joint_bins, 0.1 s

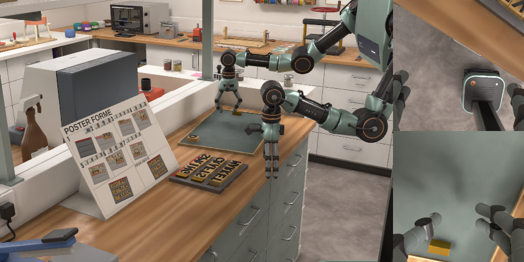R joints 37 18 56 15 -94 -6, 590 -401 67, 0 1 -100, 100 -6 0, 45, tips 0 -31 145, 12 30 147, -12 31 147. L joints 17 8 97 8 -114 91, 497 278 108, 0 0 -100, 0 -100 0, 126, tips 0 75 145, 12 -74 147, -12 -74 147. Torso joints 846. Base. Camera 719 1688 760, 1 -93 -36, -100 -1 0

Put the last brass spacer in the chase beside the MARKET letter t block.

128 128 128 127 128 128 91 128 128 128 128 128 128 128 128 128 128 128 127 129 128 128 255 128 128 128 128 128 128 128 128 128 128 126 119 123
